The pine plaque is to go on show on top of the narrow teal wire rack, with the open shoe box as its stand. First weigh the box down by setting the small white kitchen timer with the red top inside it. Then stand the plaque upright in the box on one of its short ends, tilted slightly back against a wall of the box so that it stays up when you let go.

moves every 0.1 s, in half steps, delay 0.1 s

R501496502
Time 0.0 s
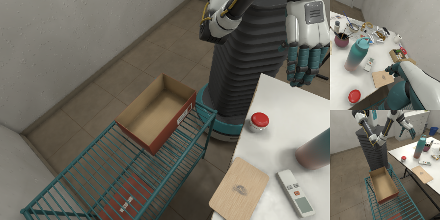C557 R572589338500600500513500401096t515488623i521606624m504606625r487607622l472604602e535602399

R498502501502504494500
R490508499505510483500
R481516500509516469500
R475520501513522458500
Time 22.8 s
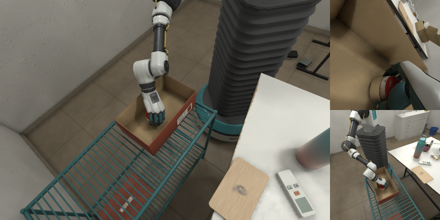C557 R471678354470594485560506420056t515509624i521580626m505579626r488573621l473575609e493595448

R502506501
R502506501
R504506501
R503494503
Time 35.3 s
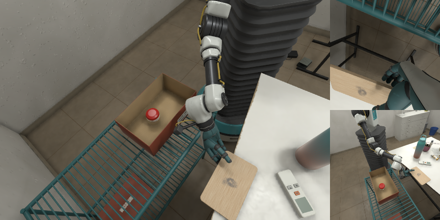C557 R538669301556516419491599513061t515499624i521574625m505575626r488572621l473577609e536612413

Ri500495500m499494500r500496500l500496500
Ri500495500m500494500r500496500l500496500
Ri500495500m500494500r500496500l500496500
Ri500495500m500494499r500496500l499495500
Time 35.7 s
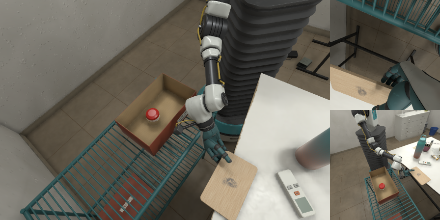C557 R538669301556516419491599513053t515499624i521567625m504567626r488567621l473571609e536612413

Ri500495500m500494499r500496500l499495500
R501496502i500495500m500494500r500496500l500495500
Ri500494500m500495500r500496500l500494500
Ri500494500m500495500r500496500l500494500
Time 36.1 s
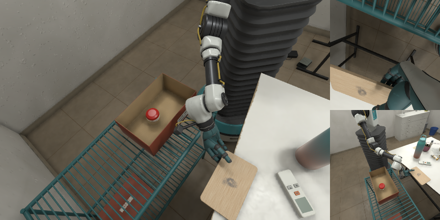C557 R538669301556516419491599513047t515499624i521562626m504561625r488563621l472566609e536612413

Ri500494500m500495500r500496500l500495500
Ri500494500m500495500r500496500l500494500
Ri500494500m500500499r500496500l500494500
Rt500510501i500496498m500499499r500492500l500493500
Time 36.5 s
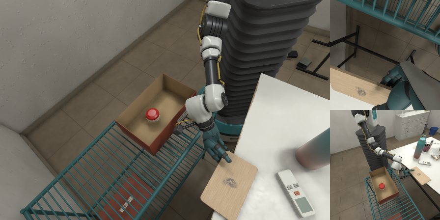C557 R538669301556516419491599513040t515499624i521554626m504554626r488557621l472558609e536612413

Rt501526499i499490494m501496497
Rt502542495i499483490m501491496
Rt503543490i499482490m501490495
Rt503528492i500488494
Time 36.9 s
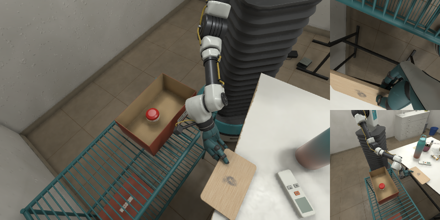C557 R538669301556516419491599513010t516522624i520544621m505551623r488550621l472553609e535612413

Rt504533485i498478489m501487497r500497500l500496500
Rt504533485i498476488
Rt504534485
Rt503537483i497477486
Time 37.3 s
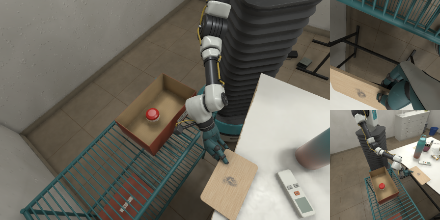C557 R538669301556516419491599513003t517526624i520544623m504544624r488548621l472549610e536612413

R499482502m502492495
R497460503501500498500t503538482
R484442510501500496500
R466430521502500492500
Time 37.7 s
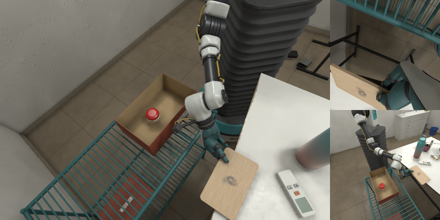C557 R538664301556516419492599514002t517526624i521544623m504543623r488547621l472549609e534612414

R447432538504498487500
R432440550508496481500
R425448561512494481500
R426450565515492484500t502538483i497477485m502492495
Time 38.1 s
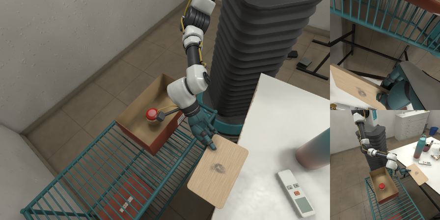C557 R525651309559514420502598519002t517526623i521544623m504543623r488547621l472549609e519609422

R427448568517490484500
R426446569519490485500
R427444568521490487500
R428444566522490488500
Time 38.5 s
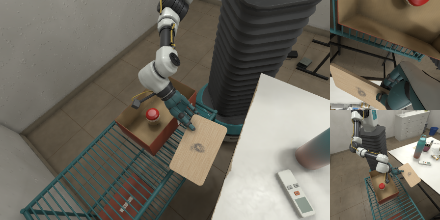C557 R511643322564518425510595531003t517526624i520543623m504543623r488547621l472549609e499596429

R428442566523490486500
R431440567523492486500
R434444572524492484500t501538483m501491494
R437450577524494482500
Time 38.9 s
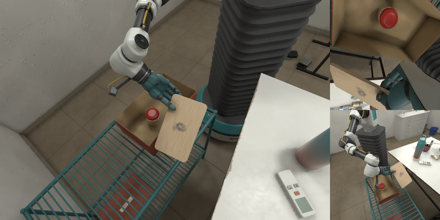C557 R495630338571524434517585550003t517526624i520543623m504543623r488547621l472548609e486580432

R441454584524496482500
R445460590526498483500
R452462590526500483500
R461464586526502483500
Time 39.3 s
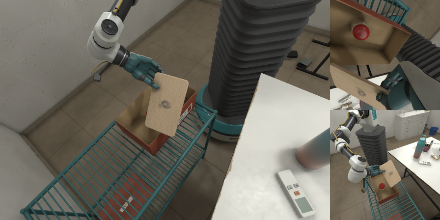C557 R482622356576527441525571566003t517526624i520543623m505543623r488547621l472548609e480566435

R471470573523502486500
R482478557520502489500i497476484
R493484538513502491500
hold
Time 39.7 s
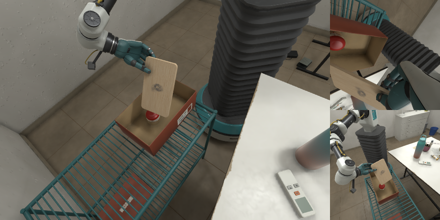C557 R477617369578529444532558575003t517526624i520543623m505543623r488547621l472548609e477557437

R505494506t500537484
hold
hold
hold
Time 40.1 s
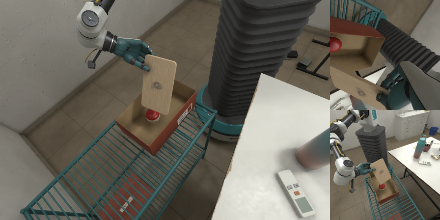C557 R476617371578529444534556576003t516525624i520543623m505543623r488547621l472548609e477556437

hold
R505496504
R507496504
R507494504
hold
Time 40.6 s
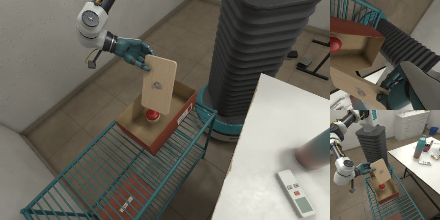C557 R476617371578529444534556576003t516525624i520543623m505543623r488547621l472548609e477555437

hold
R508496515506502495500
R512498529513504491500
R515502540520504489500
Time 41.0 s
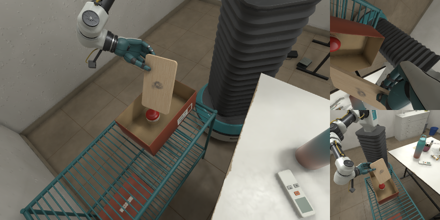C557 R477617372578529445535554577003t516525624i520543623m505543623r488547621l472548609e477554438

R518510550525506487500
R527530556529508488500i497475483m501490493
R535548557530510490500
R542560553530510492500
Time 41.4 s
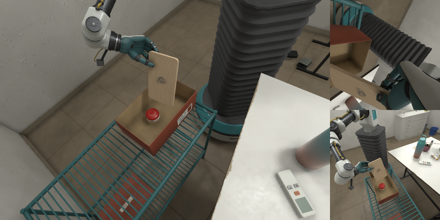C557 R479620379578531446542539582003t516525624i520543623m505543623r488547621l472548609e477552438

R544566547524512491500
R541560536517510491500
R537550524513508491500
R529534513511506493500
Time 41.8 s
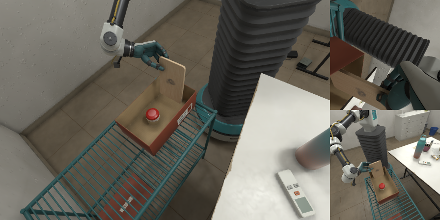C557 R488636390576536446551518584003t516525624i520543623m504543623r488547621l472548609e477560444

R523520507506504495500
R514506502
R506498500500500500500
hold
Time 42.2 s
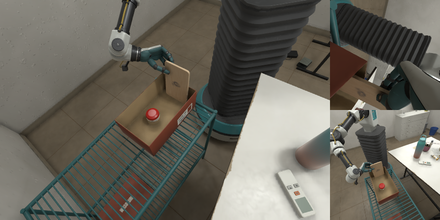C557 R492642392576536445555512583003t516525624i520543623m504543623r488547621l472548609e478566446

hold
hold
Rt500537485m501489493
R502494501
R500494500
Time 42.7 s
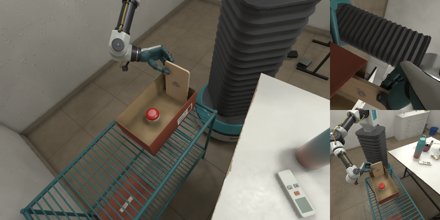C557 R492642392576536445554511583003t516525624i520543623m504543623r488547621l472548609e479567446

hold
hold
hold
R504498501501502498500
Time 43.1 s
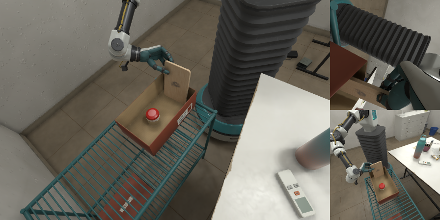C557 R492641392576536446554511583003t515524624i520541622m505543623r488547621l472548609e479567446

R506504502502506494500
R508506502502508492500
R508506502503508490500
R508508502505508491500
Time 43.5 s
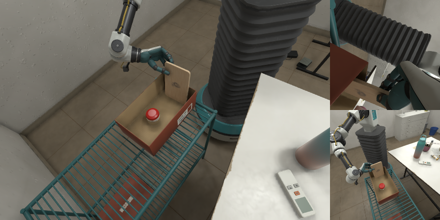C557 R492642392575535444557509582003t515524624i520541622m505543623r488547621l472548609e480570447

R506508502504506495500
R506506502t502538484i497476483
R504504501
R504504499
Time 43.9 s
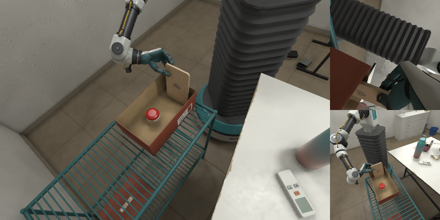C557 R493645392574532441561504579003t515524624i520541622m505543623r488547621l472548609e481574447

R502504499
R502504501
R504496501
hold
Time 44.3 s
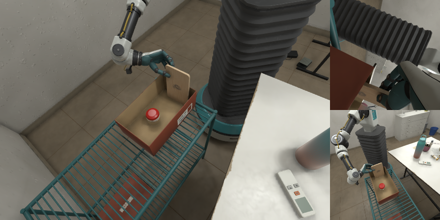C557 R493646392574532441561504579003t515524624i520541622m505543623r488547621l472548609e482576447

hold
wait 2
Rt503539484m501489492
hold
R503496503497500503500
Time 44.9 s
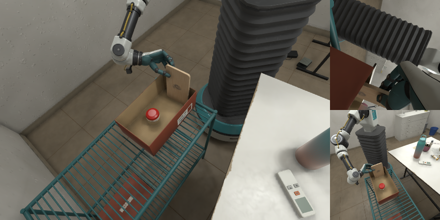C557 R493646392574532441561504579003t515524624i520541622m505543623r488547621l472548609e482576447

R508496509492500506500
R513498512490500505500
R513498512492500506500
R508496509
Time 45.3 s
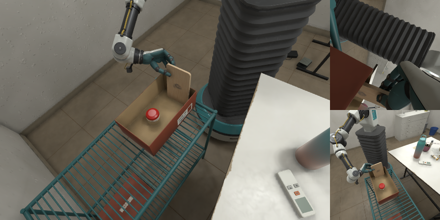C557 R494647394573532440561509579003t515524624i520541622m505542623r488547621l472548609e480572449

hold
hold
hold
hold
Rt502530491i498482489m501492494
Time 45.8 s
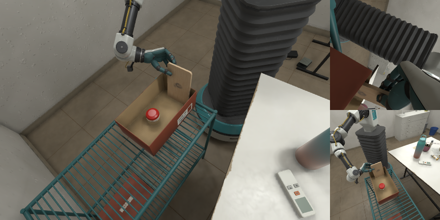C557 R495647395573532439561512579003t515524624i520541622m505542623r488547621l472548609e479570449

Rt501509498i499495497m500497498
Rt500499500i500501500m500501500r500501500l500501500
Rt500497499i501504500m500504500r500504500l500504500
Rt500497499i502507501m500507501r500507500l500506500
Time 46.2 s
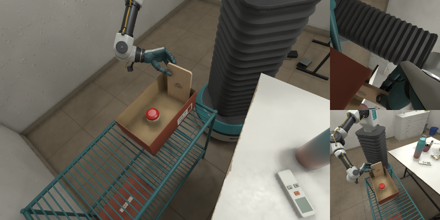C557 R495647395573532439561512579005t515522624i519542622m504543623r488547621l473549609e479570449

Rt500488499i502526502m500530503r499523501l499524500
Rt500480500i501534503m500537503r499532501l499531501
Rt500488500i500527502r500526500l500522501
Rt500498501i500519501r501514499l500514499
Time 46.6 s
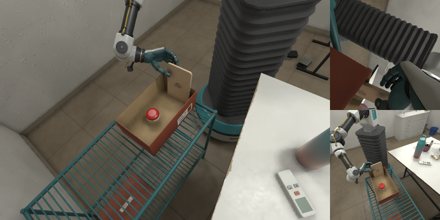C557 R495647395573532439561512579029t515515624i521557624m504561625r487562622l471563610e479570449

Rt500505500r501506499l501507498
Rl501506499
Rt500502500i500502500m500501500
Rl500501500
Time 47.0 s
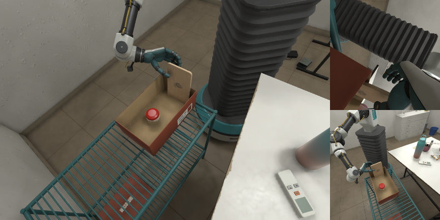C557 R495647395573532439561512579059t515509624i521582626m504583626r488583622l472584609e479570449

R502496499
hold
R502496499
R501496498
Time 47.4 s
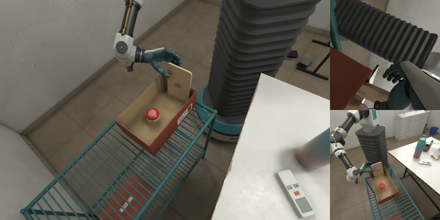C557 R495647395573532439561512579059t515510624i521583625m504583625r488584621l472586609e479570449

hold
R500496500
R494498506501502502500
R483498514504502507500
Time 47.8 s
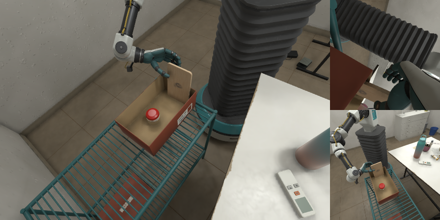C557 R494647394573532439561512579059t515510624i521583625m504583625r488584621l472586609e480570449

R467500525507502511500
R456504535512504516500
R445506544517506520500
R437506550518506522500
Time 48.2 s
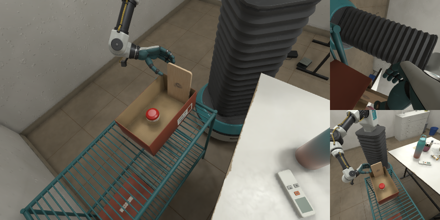C557 R485649400567543440562512578059t515510624i521583625m504583625r488584621l472586609e478567449

R434506553518504522500
R436506552516504522500
R441506549516504522500
R449504543514504521500
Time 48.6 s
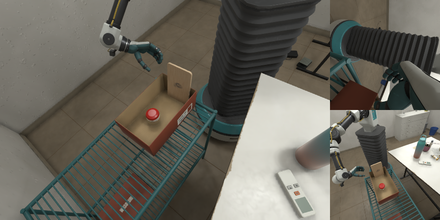C557 R472651410558558443563512577059t515510624i521583625m504583625r488584621l472586609e477562449

R462502530512504516500
R475500520509504511500
R491496510
R501494504503500503500
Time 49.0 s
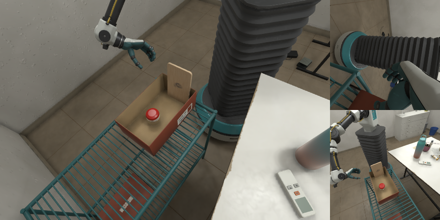C557 R461654418549570448564513576059t515510624i521583625m504583625r488584621l472586609e477561449

hold
hold
R506494500
hold
R508494500
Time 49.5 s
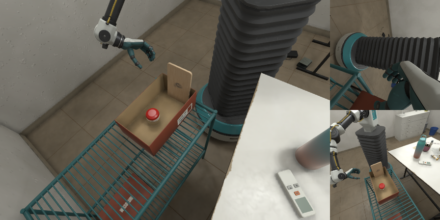C557 R461654418548571448563512576059t515510624i521583625m504583625r488584621l472586609e477560449

R509492499
hold
R506494500
hold
